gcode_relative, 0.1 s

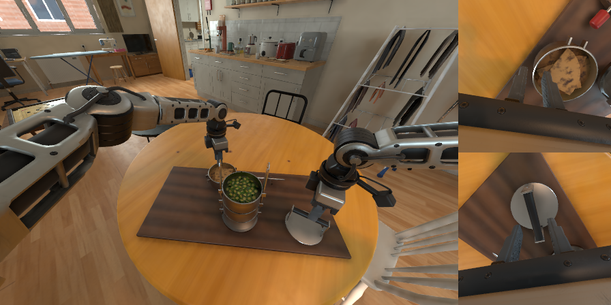R 374 -195 116, 0 0 -100, -91 41 0, 41. L 577 105 84, 0 0 -100, -90 -44 0, 24. Base. Camera 125 10 497, 77 9 -63, 11 -99 0

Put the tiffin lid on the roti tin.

T2 G91 G1 X0.6 Y0.9 Z-6.6
